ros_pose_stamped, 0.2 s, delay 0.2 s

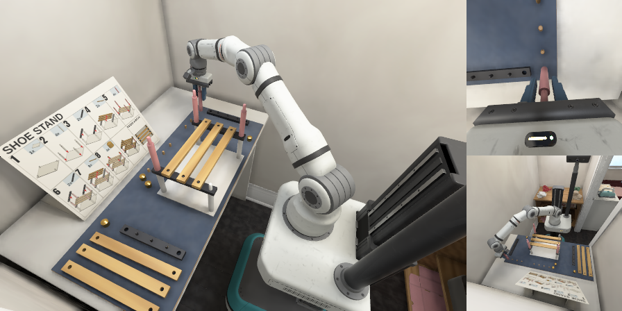R 646 -409 950, 0 0 -100, 100 -1 0, 30. Base. Camera 198 428 1572, 20 -64 -74, -93 -35 6
pose: {position: {x: 0.6460, y: -0.4090, z: 0.9502}, orientation: {x: -0.712, y: -0.703, z: 0.001, w: 0.000}}
gripper: {position: 0.0300}
base: {forward: 0.0000, left: 0.0000, turn_left: 0.000}

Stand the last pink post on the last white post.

pose: {position: {x: 0.6467, y: -0.4092, z: 0.9513}, orientation: {x: -0.711, y: -0.703, z: 0.001, w: 0.000}}
gripper: {position: 0.0100}
base: {forward: 0.0001, left: 0.0000, turn_left: 0.000}
